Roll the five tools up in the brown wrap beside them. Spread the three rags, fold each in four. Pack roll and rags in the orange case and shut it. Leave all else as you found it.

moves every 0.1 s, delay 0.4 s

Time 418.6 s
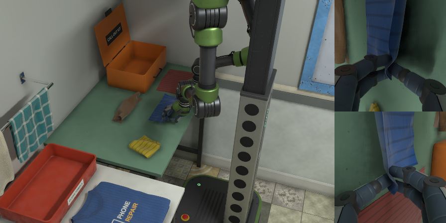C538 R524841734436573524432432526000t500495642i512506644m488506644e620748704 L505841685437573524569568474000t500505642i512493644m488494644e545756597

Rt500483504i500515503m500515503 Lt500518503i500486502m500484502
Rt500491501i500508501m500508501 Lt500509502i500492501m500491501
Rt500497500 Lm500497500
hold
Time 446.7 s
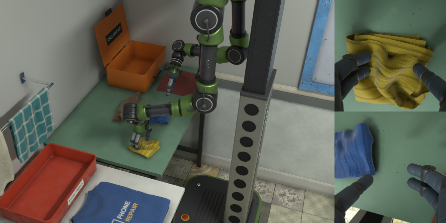C538 R508827726478596481517523596049t500466645i512533646m488533647e593756707 L475844638499600499560501580062t500543645i512464647m488463647e545758612

L499499498
Li500501500m500501500
L500500499t500493500i500505500m500506500
Lt500486499i500509499m500510499
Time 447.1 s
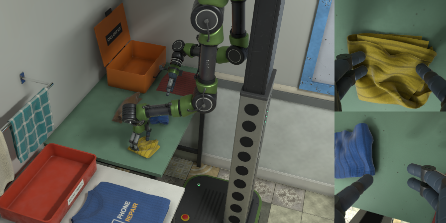C538 R508827726478596481517523596049t500466645i512533646m488533647e593756707 L474844637499600499560501580073t500547645i512456647m488458647e544758612

Lt500481498i500513499m500513499
Lt500487498i500511499m500511499
Lt500492499i500508499m500508499
Li500506500m500506500
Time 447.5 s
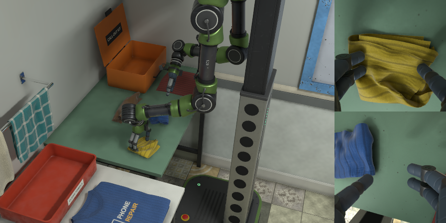C538 R508827726478596481517523596049t500466645i512533646m488533647e593756707 L474844637499600499560501580069t500545646i512458647m488460647e544758612

Lt500499501
hold
hold
hold
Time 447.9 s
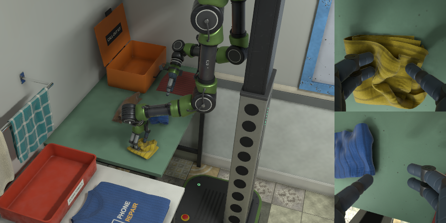C538 R508827726478596481517523596049t500466645i512533646m488533647e593756707 L474844637499600499560501580043t500530644i512469645m488471646e544758612

L502498500i500500501m500499501
L502497501t500502501i500498501m500497501
L503496502501500499500t500510501i500490501m500488501
L503496503t500504500i500495500m500493500
L503495503t500507500i500492500m500491500
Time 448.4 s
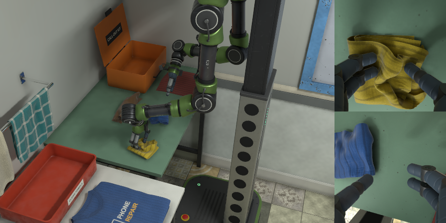C538 R508827726478596481517523596049t500466645i512533646m488533647e593756707 L474844637499600499560501580038t500529645i512473646m488475646e544758612

L503495503
hold
hold
hold
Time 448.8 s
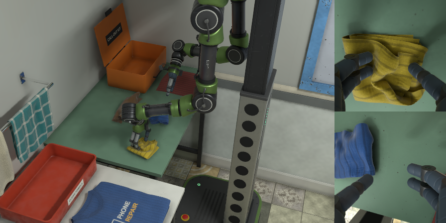C538 R508827726478596481517523596049t500466645i512533646m488533647e593756707 L474842638500600500560500580051t500535645i512466647m488467647e544758612

hold
L499500498t500499500i500501500m500501500
L499501496t500494499i500505499m500505499
Lt500497500i500503500m500503500
L500500498t500495500i500505500m500505500
Lt500495500i500505500m500505500
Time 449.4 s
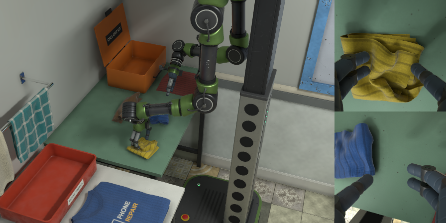C538 R508827726478596481517523596049t500466645i512533646m488533647e593756707 L475842638500600500560500580060t500539646i512462647m488462647e545758612

Lt500495500i500505500m500505500
Lt500499500i500501500m500501500
Lt500491498i500507499m500507499
Lt500498500i500502500m500502500
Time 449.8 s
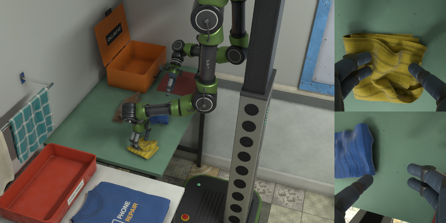C538 R508827726478596481517523596049t500466645i512533646m488533647e593756707 L474842637500600500560500580052t500535645i512466646m488466646e545758612

Lt500493499i500506499m500506499
Lt500502501i500499500m500499500
Lt500498501i500503501m500503501
Lt500499500i500501500m500501500
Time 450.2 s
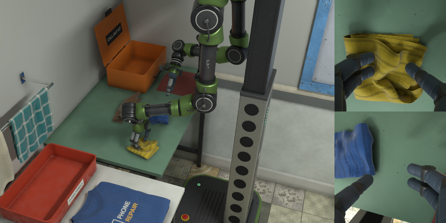C538 R508827726478596481517523596049t500466645i512533646m488533647e593756707 L474842637500600500560500580042t500529645i512470646m488471646e544758612

Lt500491498i500507499m500507499
Lt500498500i500502500m500502500
Lt500492498i500506499m500507499
Lt500491497i500507498m500508498
Lt500499502i500502501m500502501
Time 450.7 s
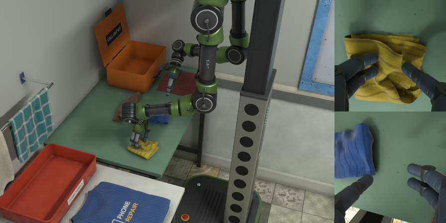C538 R508827726478596481517523596049t500466645i512533646m488533647e593756707 L474842637500600500560500580030t500523645i512476646m488476646e544758612

Lt500502502i500500501m500500501
Lt500494499i500506499m500506499
Lt500483492i500514495m500514495
Lt500482492i500515495m500515495
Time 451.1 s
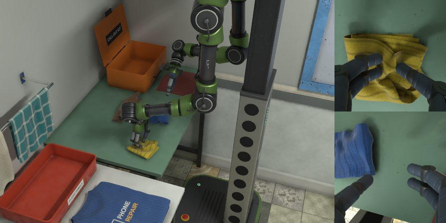C538 R508827726478596481517523596049t500466645i512533646m488533647e593756707 L474842637500600500560500580018t500517644i512481646m488482646e544758612

Lt500487494i500512496m500512496
Lt500493498
Li500506498m500507498
Lt500494498i500506498
Lt500493497i500507498m500507497
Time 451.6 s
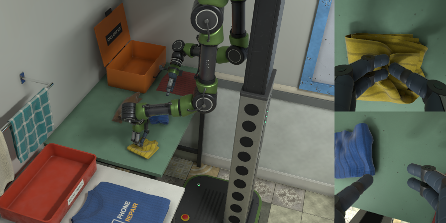C538 R508827726478596481517523596049t500466645i512533646m488533647e593756707 L474842637500600500560500580000t500504639i512492642m488493642e545758612

Li500508498m500508497
Lt500492497
Li500508497
Li500508496m500509496
Lt500491496i500509496
hold
L501496500501500501500m500510496
L501493500t500491495
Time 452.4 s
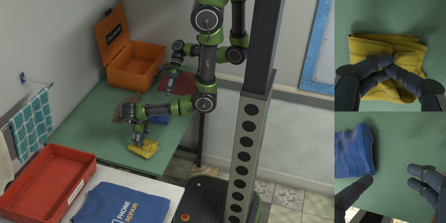C538 R508827726478596481517523596049t500466645i512533646m488533647e593756707 L474842637500600500560500580000t500501640i512495644m488496643e544758612

L501488500501500503500i500510496
L501484499501500503500
L501481499501499504500t500490495
L501480500501499504500m500510495
L501480500502499504500
L501481500502500504500i500510495m500511495
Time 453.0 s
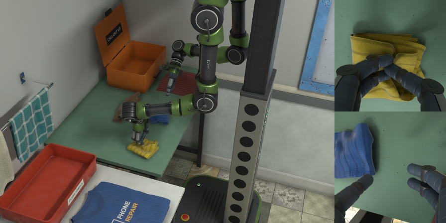C538 R508827726478596481517523596049t500466645i512533646m488533647e593756707 L474840637498600501560500580000t500501640i512496644m488496644e546758612

L501484500501500503500
L501488500501500503500
hold
L501497499
